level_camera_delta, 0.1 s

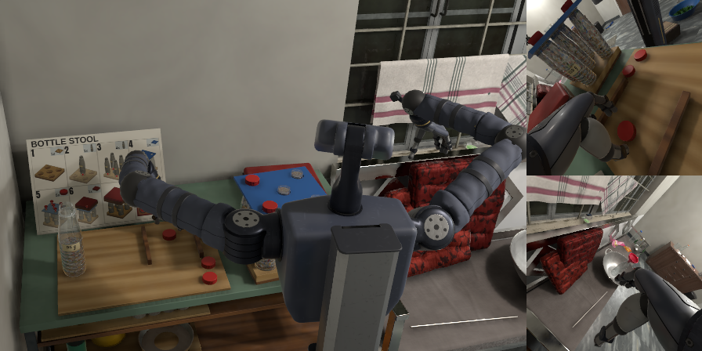R 558 952 1705, 0 100 0, 86 0 51, 96, tips 15 -12 123, 21 106 124, 4 106 125, -12 107 122, -28 104 102. L -236 1193 1598, 0 100 0, -96 0 26, 63, tips 15 -8 124, 23 -86 125, 6 -86 125, -10 -40 66, -21 -39 60. Base. Camera 1255, 3 53 85, 100 -5 0

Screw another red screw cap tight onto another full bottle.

R500500500t500500500i500500500m500500500r500500500 L501524500500500500492t500495500i500505500m500505500r500499500l500500500 B500500500
